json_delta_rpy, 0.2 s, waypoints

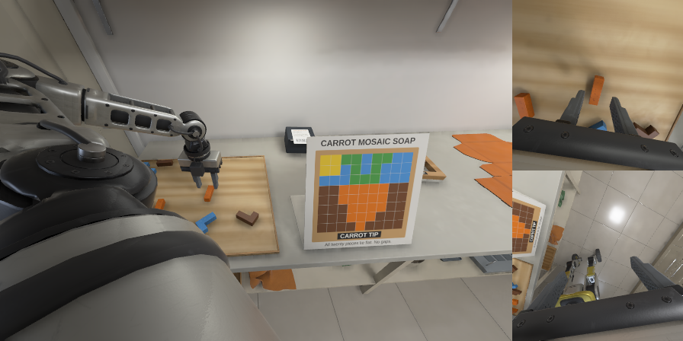R 365 -255 393, 0 0 -100, 0 -100 0, 110. L 250 479 63, 1 -1 -100, 70 -72 2, 45. Base. Head 49 42. Camera 95 63 497, 49 56 -67, 75 -66 0

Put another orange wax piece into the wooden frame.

{"left": {"position": {"x": -0.7, "y": 0.7, "z": -13.0}, "grip": 0.27}, "head": {"pan": -0.1, "tilt": 0.0}}
